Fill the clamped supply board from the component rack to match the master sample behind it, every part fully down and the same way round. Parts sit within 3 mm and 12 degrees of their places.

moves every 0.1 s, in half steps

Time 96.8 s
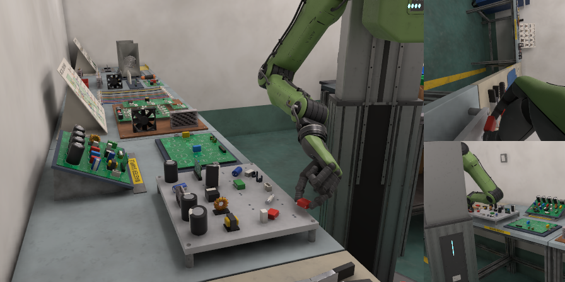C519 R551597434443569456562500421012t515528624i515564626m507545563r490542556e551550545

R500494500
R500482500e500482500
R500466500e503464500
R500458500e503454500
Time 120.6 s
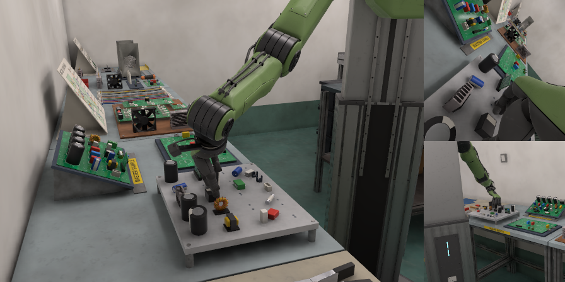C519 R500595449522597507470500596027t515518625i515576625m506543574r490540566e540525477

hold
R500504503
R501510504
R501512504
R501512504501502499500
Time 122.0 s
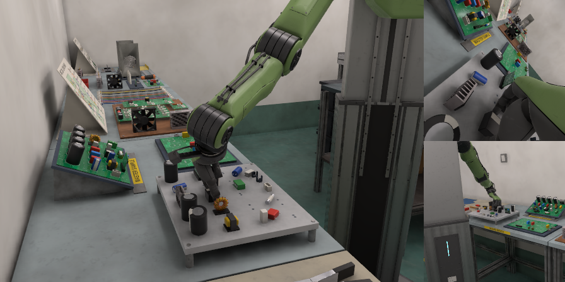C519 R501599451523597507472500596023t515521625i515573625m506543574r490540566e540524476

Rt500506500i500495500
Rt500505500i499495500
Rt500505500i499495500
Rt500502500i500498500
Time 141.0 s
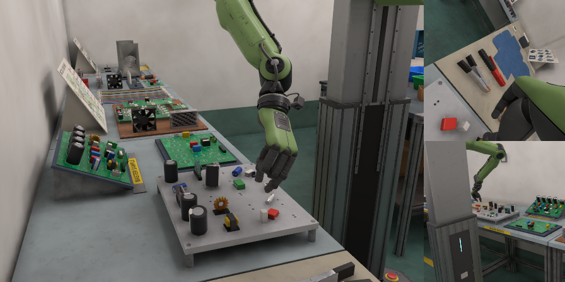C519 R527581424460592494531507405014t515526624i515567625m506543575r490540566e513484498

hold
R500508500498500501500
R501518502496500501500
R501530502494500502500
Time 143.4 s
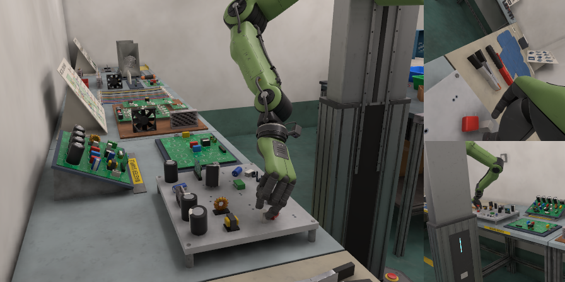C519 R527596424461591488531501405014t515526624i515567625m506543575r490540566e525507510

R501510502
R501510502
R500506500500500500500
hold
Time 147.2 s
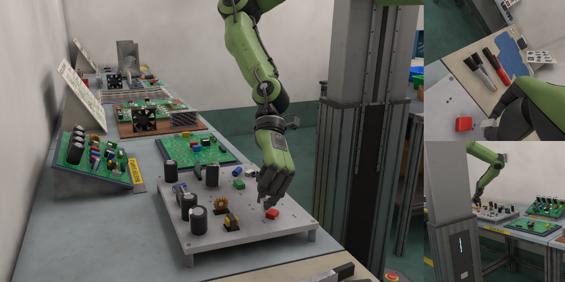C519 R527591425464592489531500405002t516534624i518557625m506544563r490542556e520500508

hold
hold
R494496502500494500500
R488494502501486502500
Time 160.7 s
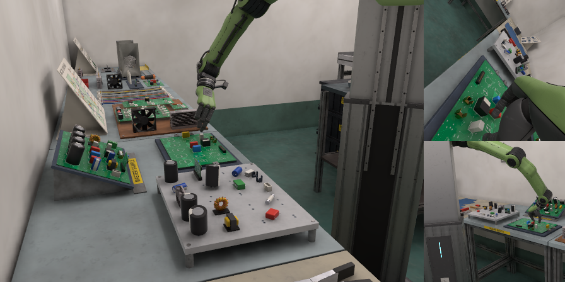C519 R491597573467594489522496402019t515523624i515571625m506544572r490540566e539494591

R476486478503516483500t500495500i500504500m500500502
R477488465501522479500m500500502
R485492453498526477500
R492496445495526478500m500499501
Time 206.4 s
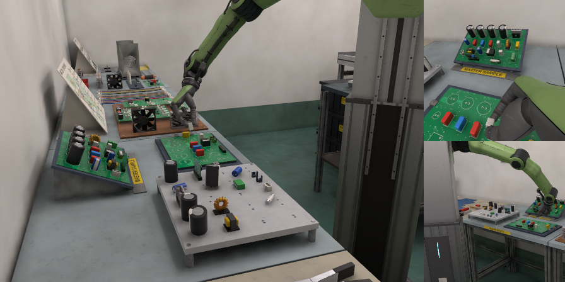C519 R482592568536579451409520464001t515536624i516559625m507545562r490543555e534496592

R498500495
hold
hold
hold
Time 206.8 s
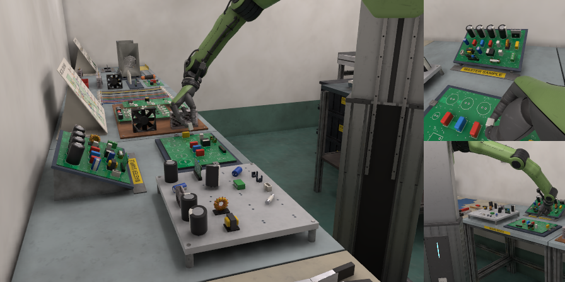C519 R482592567536579451409520464001t515536624i516559625m507545562r490543555e534496592

R503508499498502504500
R504518497496504507500
R503528499494506511500
R504532502493508512500
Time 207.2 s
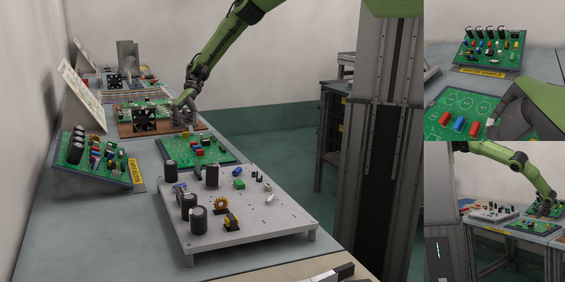C519 R482595567532580449407515466001t515536624i516559625m507545562r490543555e536501592

R504532500495508513500
R504528500497506510500
R503522499498504508500
R503516499
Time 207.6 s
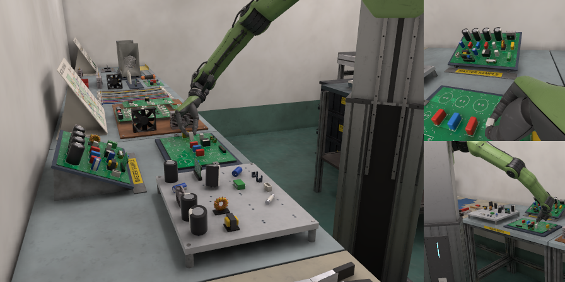C519 R483601567523580445405507470001t515536624i516559625m507545562r490543555e541508590

R502508496499502502500
hold
R500500500
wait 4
R499498502
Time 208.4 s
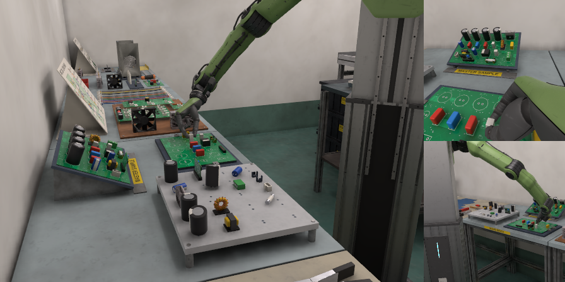C519 R483602566522580444405506471001t515536624i516559625m507545562r490543555e541510590

hold
hold
hold
R501502498502500501500
R500504496506498501500
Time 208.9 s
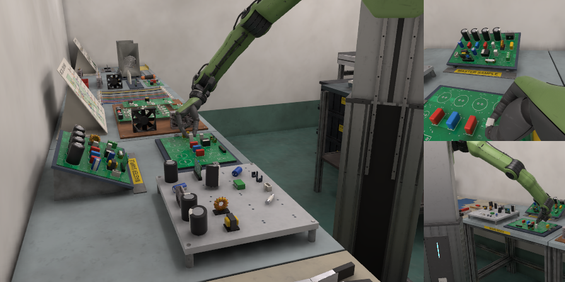C519 R483602567522580445405506471001t515536624i516559625m507545562r490543555e541510590

R498506495508498502500
hold
R501502498502500501500
R502504501
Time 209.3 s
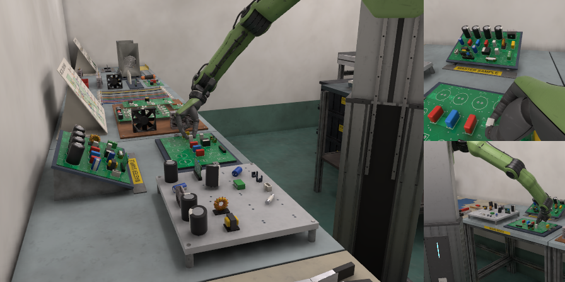C519 R483603566522582448405506470001t515536624i516559625m507545562r490543555e541509591

R502504501
R500504500502500501500
R500504500502500501500
R502506501
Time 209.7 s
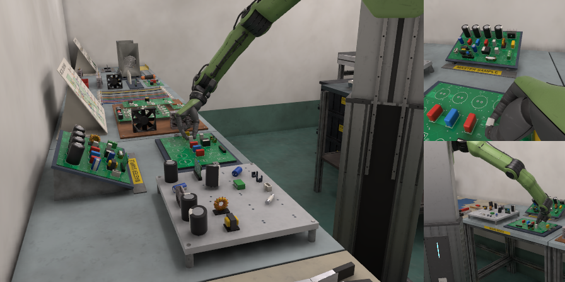C519 R483604566521583449405506471001t515536624i516559625m507545562r490543555e541509590

hold
R500502500500500500500
hold
hold
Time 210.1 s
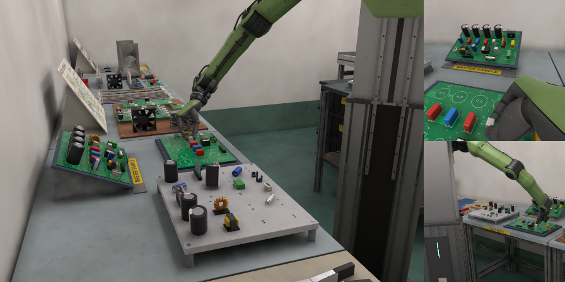C519 R483604566520583448404505471001t516536624i516559625m507545562r490543555e542510590

R500500500500500500500
R501502498
R501502498502500501500
R501502498
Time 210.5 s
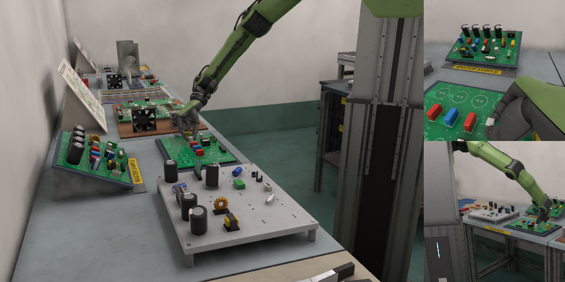C519 R483604566520583449404505471001t516536624i516559625m507545562r490543555e542510590

R500504500
R500504500
R500504500502500501500
R500500500500500500500
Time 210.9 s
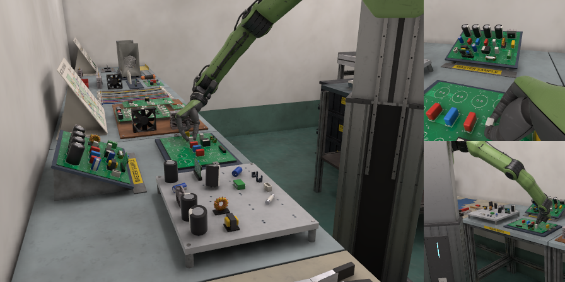C519 R483605566520584449404505471001t516536624i516559625m507545562r490543555e542510590

hold
hold
R500502500
hold
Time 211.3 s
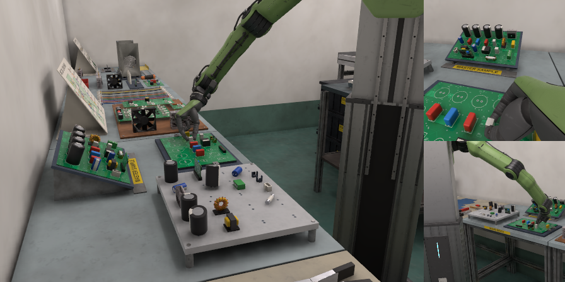C519 R483604566520584449404505471001t516536624i516559625m507545562r490543555e542510590

hold
R501500503t501513496i502488496
Rt500503499i500497499
R502498501499500497500t500499500i500501500
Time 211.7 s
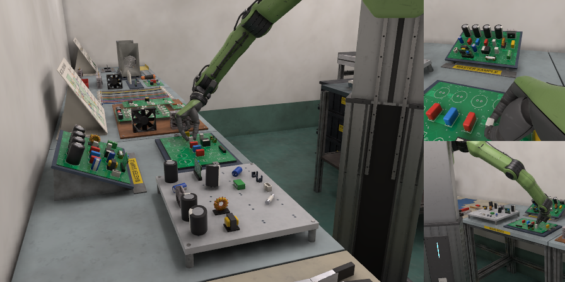C519 R483604566520584449404505471002t516535624i516559625m507545562r490543555e542510590

R500496500t500498500i500502500
R500490500496500498500t500498500i500502500
R497482501492498498500
R497472501487498495500
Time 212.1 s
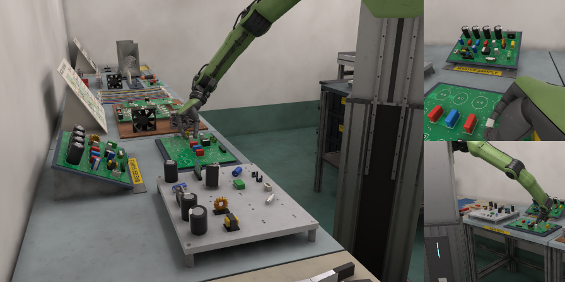C519 R483602566522582447405506470006t516533624i516562625m507545562r490543555e541509590

R497464501484498492500t500498500m500499503r500499503
R500474500488498493500i500501500m500499504r500497506
Rm500499508r500497507
Rm500500505r500498506
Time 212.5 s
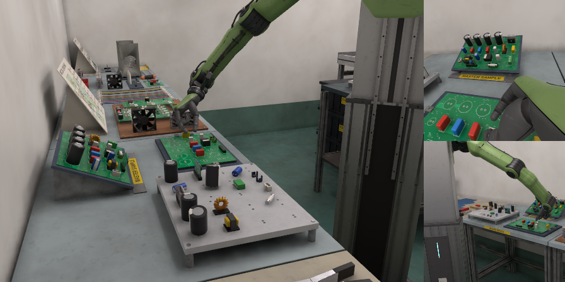C519 R482597566526576440405507468008t516531624i516563625m507544567r490540561e540508590

Rr500500505
R500500500t499500500m499500502
hold
Rm500500502
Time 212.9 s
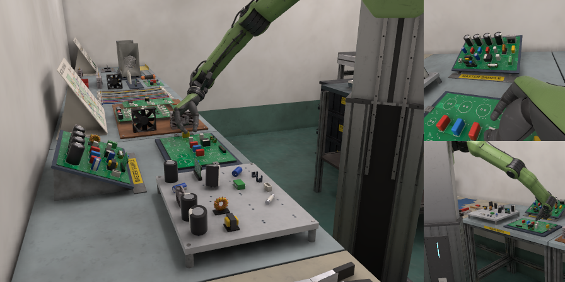C519 R482597566525576440405507469008t515531624i516563625m506544572r490540566e540508590

Rm500500502
Rm500500502
Rm500500502
Rm500500502
hold
R500496500
R500486500e500486500
R501476498e500476500
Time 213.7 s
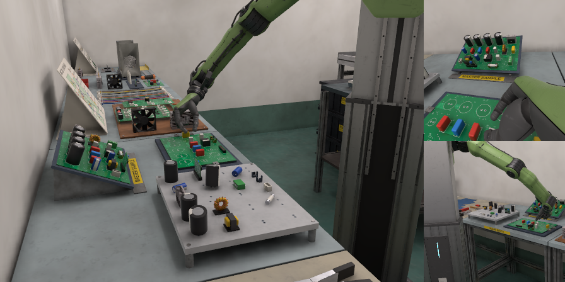C519 R482596566526576440405507468008t515531624i516563625m506543574r490540566e540507590

R501476498e501476498
hold
R500496500
hold
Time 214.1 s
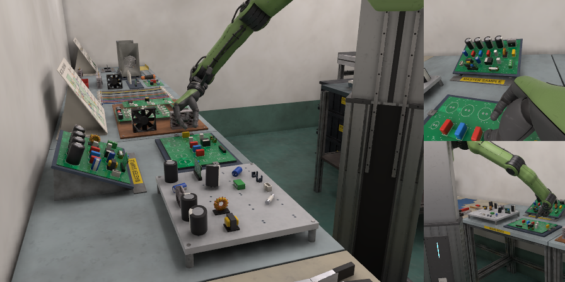C519 R482593566526576440405507469008t515531624i516563625m506543574r490540566e540504590

hold
hold
R505500496502494505500t500495500i499505500
R507502490504488509500
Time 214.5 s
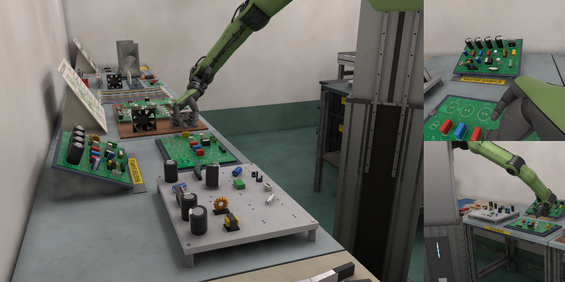C519 R482593566526577441406506467009t515530624i516564625m506543574r490540566e540504590

R509502487506482514500
R512500486508476518500
R513500484509472521500
R516500483507470522500
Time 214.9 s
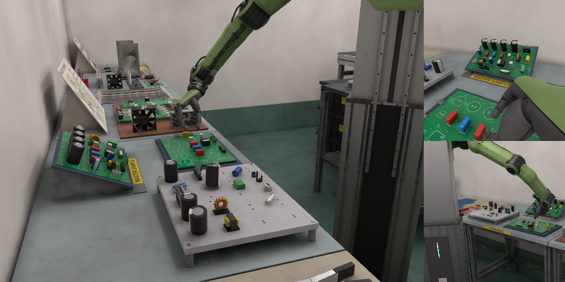C519 R485594563525583450412497452015t515526624i515568625m506543574r490540566e540503591

R517500482505470521500
R514500482506472519500
R513500484508472520500
R515498485507470522500
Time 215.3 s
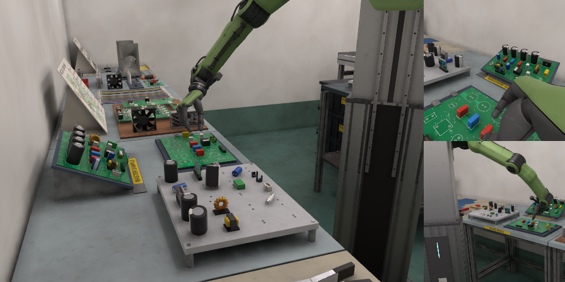C519 R487594560521588458425488435015t515526624i515568625m506543574r490540566e539502591

R516498483505470521500
R516500483505472521500
R516500486503472520500
R516500486502472522500
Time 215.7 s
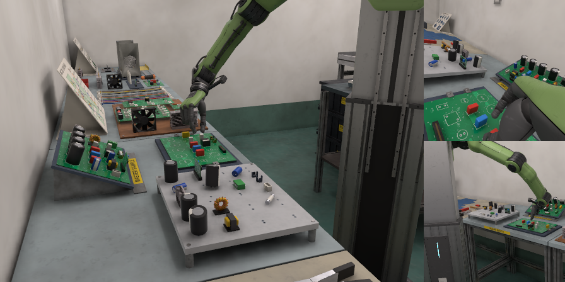C519 R491595557515593466443480421015t515526624i515568625m506543574r490540566e539500592

R516498486502472522500
R516496486504472522500
R517496484504472522500
R517498484501474523500
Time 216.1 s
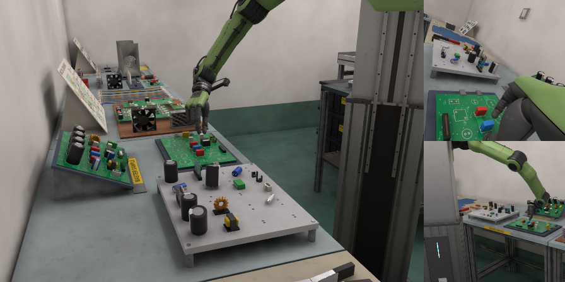C519 R493595554507595470464474410015t515526624i515568625m506543574r490540566e539498593

R517498484501474523500
R517498484501474523500
R517496484501474523500
R518496487501474523500
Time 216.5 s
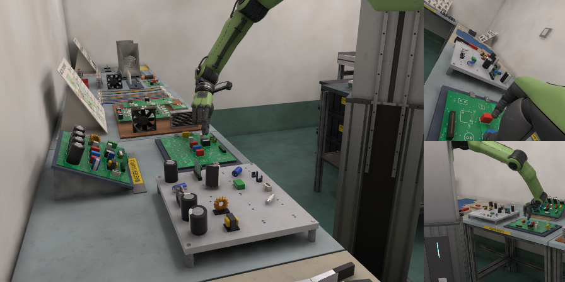C519 R496594551496596471487471405015t515526624i515568625m506543574r490540566e539497594

R521498486500472525500
R520500488498474524500
R520498488498474524500
R520498488498474524500
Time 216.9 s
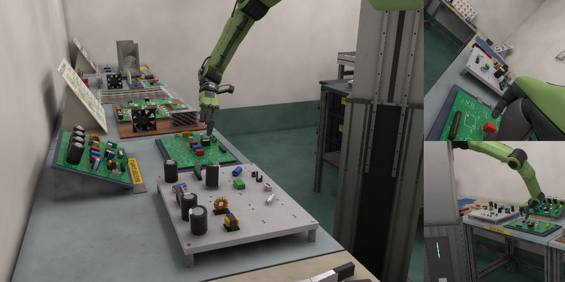C519 R500594549485594469510470405015t515526624i515568625m506543574r490540566e539496595

R518498487498474524500
R520498488498476524500
R520496488498474524500
R518496487498474526500
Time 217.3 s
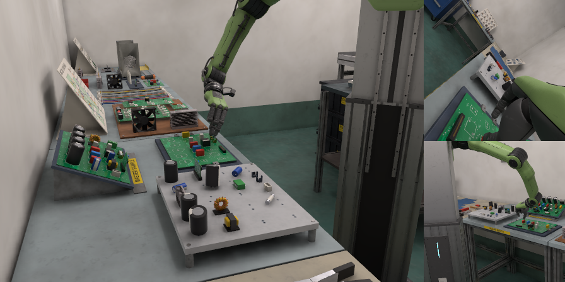C519 R504594546474590464532473409015t515526624i515568625m506543574r490540566e540495596

R518496487498476526500
R520498488498476526500
R522496489498476526500
R522496489498476526500
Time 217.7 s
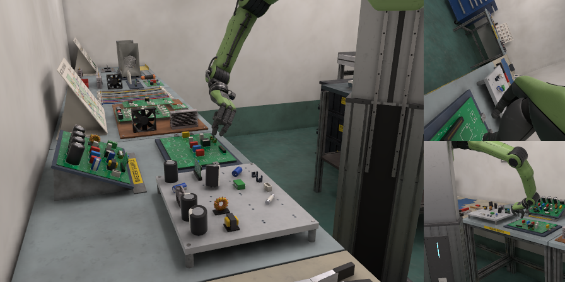C519 R507593543464583457552480417015t515526624i515568625m506543574r490540566e540493597

R522496489496476525500
R522494489496478525500
R519494490497480523500
R516494491496482520500
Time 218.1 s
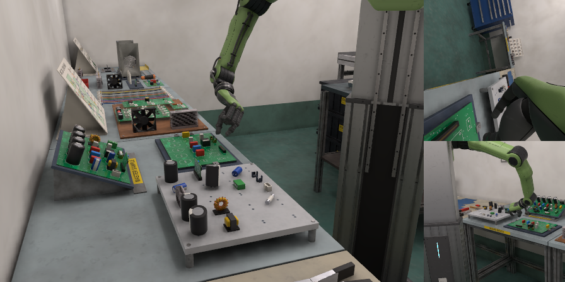C519 R511591540457574449568489427015t515526624i515568625m506543574r490540566e541492598

R510496494497486514500
R507496495497492510500
R504496497500496504500
hold
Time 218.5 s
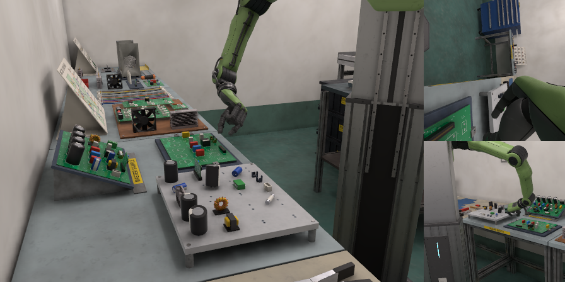C519 R513591539455570444574493433015t515526624i515568625m506543574r490540566e541492598

hold
hold
B500500504
B500500515
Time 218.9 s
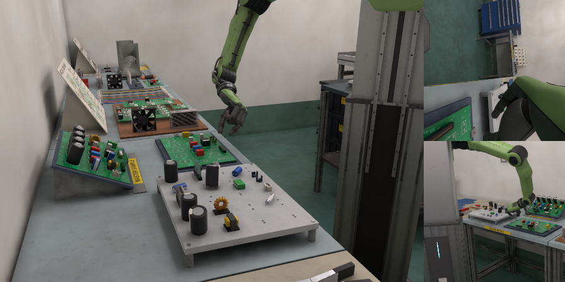C519 R513591539456570444574493433015t515526624i515568625m506543574r490540566e541492598

B500500531
R499500497 B500500546
R499500495 B500500559
R500498496 B500500568
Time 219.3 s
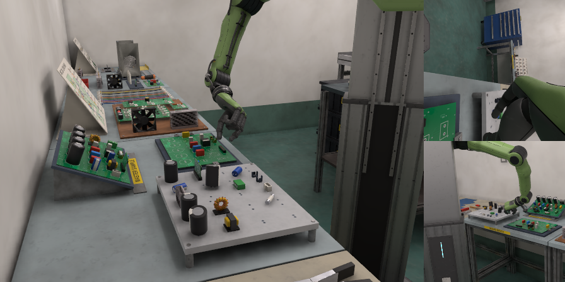C519 R512591521464570439583493444015t515526624i515568625m506543574r490540566e533492586

B500500573
B500500574
B500500570
B500500562
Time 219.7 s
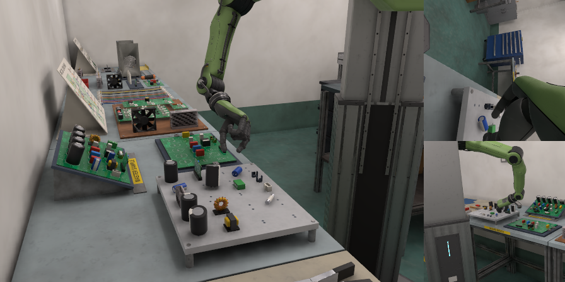C519 R516591497478570432593493463015t515526624i515568625m506543574r490540566e522492564

B500500551
B500500538
B500500521
R500500503
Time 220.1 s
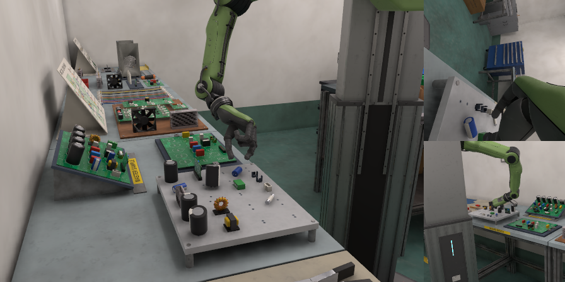C519 R519591486484570431596493472015t515526624i515568625m506543574r490540566e519492551

hold
R500500503
hold
hold
